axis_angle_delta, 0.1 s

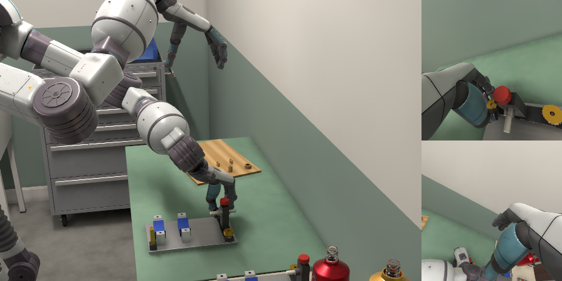R 701 -123 522, 0 0 -100, 100 0 0, 119, tips 21 -14 152, 30 130 154, 6 130 155. L 769 -110 45, 0 1 -100, -73 -69 -1, 17, tips 21 -39 153, 34 -76 154, 9 -76 154. Camera 699 -1644 892, 3 93 -37, 100 -3 -2

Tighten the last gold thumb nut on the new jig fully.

right position: 0.0 0.0 0.0
left position: 0.0 -0.1 0.1; gripper: 0.2; thumb: 0.4 -2.9 -1.1; index: -0.3 1.6 -0.6; middle: -0.1 1.6 -0.7
